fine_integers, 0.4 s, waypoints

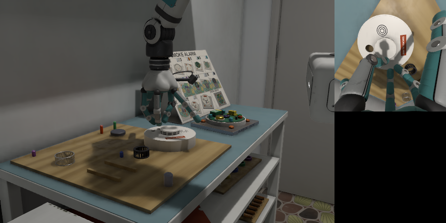R 548 -150 88, -1 -1 -100, 35 94 -1, 19, tips 0 -18 147, 113 -36 129, 10 14 146, -10 14 146, -112 -37 130. Base. Camera 187 655 326, 38 -90 -23, -92 -39 0
54811,-15049,8759,-5650,-30850,105,1903,0,-1786,14650,11258,-3636,12909,1018,1400,14626,-1007,1416,14614,-11225,-3652,12975,0,0,0

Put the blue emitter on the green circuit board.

59771,-2657,6856,-5790,-30849,-62,1900,0,-1810,14662,11283,-3664,12886,1093,1460,14627,-1085,1475,14622,-11374,-3692,12904,-5,3,0
